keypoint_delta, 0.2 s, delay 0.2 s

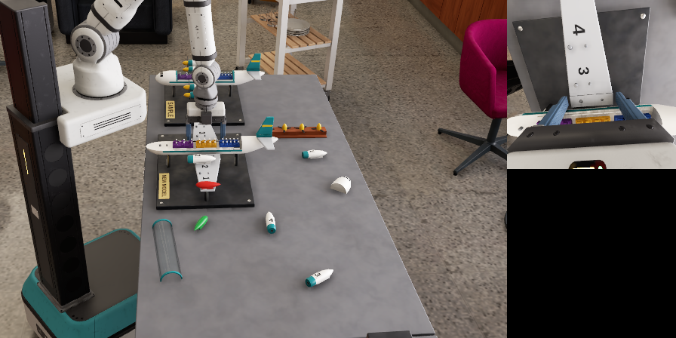R -99 988 1637, 0 100 0, 99 0 12, 90. Base. Camera 1073, 3 55 83, 100 -5 0

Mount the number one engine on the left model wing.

R511445502541499502461499499 B500500500
